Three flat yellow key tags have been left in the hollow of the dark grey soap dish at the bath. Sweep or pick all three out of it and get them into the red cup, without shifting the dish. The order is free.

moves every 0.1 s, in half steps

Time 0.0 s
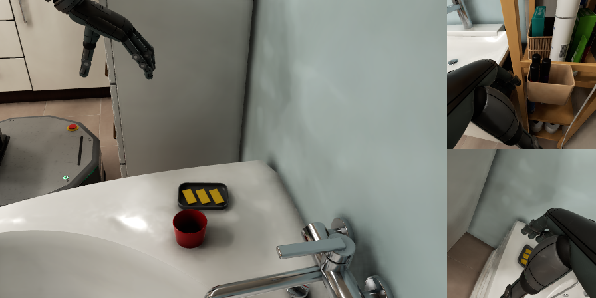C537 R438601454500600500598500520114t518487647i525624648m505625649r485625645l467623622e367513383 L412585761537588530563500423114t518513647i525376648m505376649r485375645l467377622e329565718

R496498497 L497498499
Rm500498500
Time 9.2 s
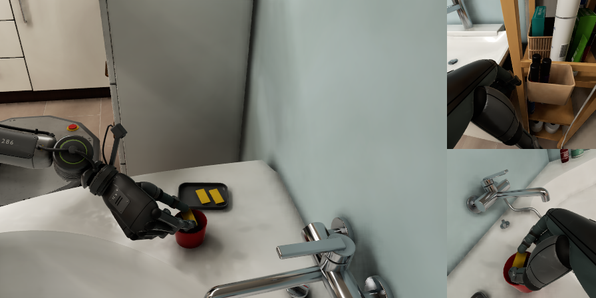C537 R480651392576558530537500407017t518530648i518578649m508553577r488550569l474549562e348597401 L412585761537588530563500423114t518513647i525376648m505376649r485375645l467377622e329565718

hold
R499498503
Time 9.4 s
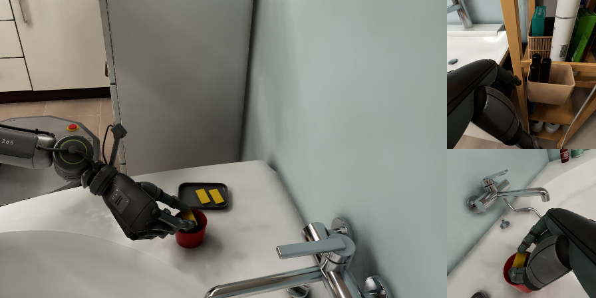C537 R480651392576558530537500407017t518530648i518578649m508553577r488550569l474549562e348597401 L412585761537588530563500423114t518513647i525376648m505376649r485375645l467377622e329565718

hold
hold
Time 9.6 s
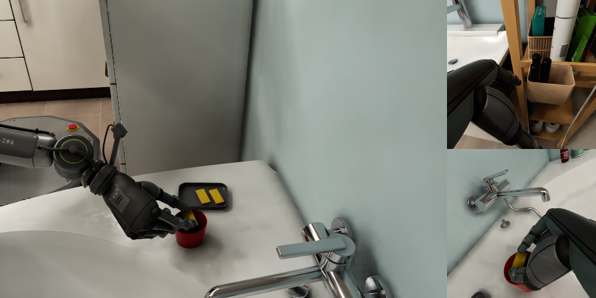C537 R480651393576558530537500407017t518530648i518578649m508553577r488550569l474549562e348597401 L412585761537588530563500423114t518513647i525376648m505376649r485375645l467377622e329565718

hold
R499504498
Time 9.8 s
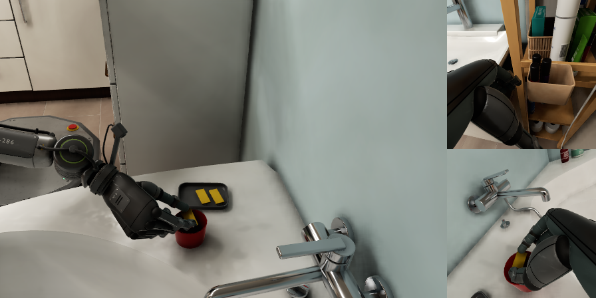C537 R480651393576558530537500407017t518530648i518578649m508553577r488550569l474549562e348597401 L412585761537588530563500423114t518513647i525376648m505376649r485375645l467377622e329565718

R500508500t500506499r500500501
R500510500t500505499i500497499m500500502r500499502l501500502
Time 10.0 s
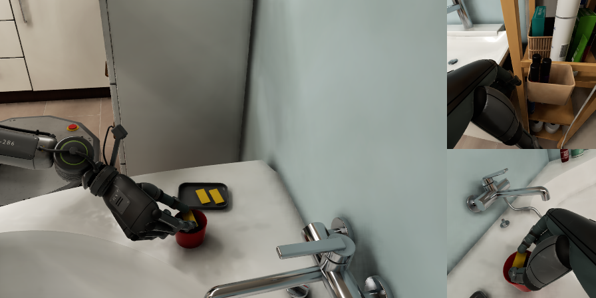C537 R480652393576558530537500407017t518530648i518578649m508553577r488550569l474549562e348598401 L412585761537588530563500423114t518513647i525376648m505376649r485375645l467377622e329565718

Rt500501499i500501500m500501505r500500504l501497504
Rt500499499i500504500m500499505r500500505l501498507
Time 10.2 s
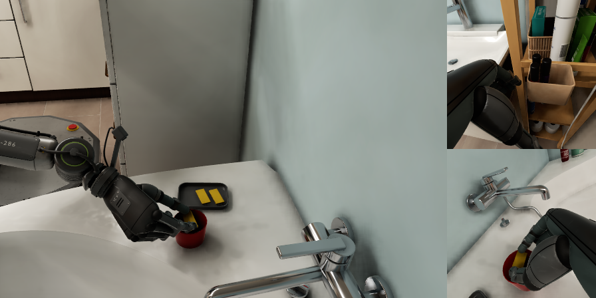C537 R480653393576557530537500407017t518531648i518579649m508553580r488550572l475547565e348599402 L412585761537588530563500423114t518513647i525376648m505376649r485375645l467377622e329565718

Rt500498500i500504500m500500504r500500505l500500504
Rm500500503l500500503
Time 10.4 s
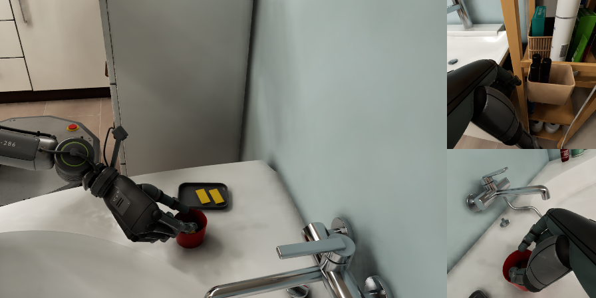C537 R480653393576557530537500407019t518530648i518581649m508552582r488550575l475547568e348599402 L412585761537588530563500423114t518513647i525376648m505376649r485375645l467377622e329565718

Rm500500503r500500502l500500502
Rr500499502
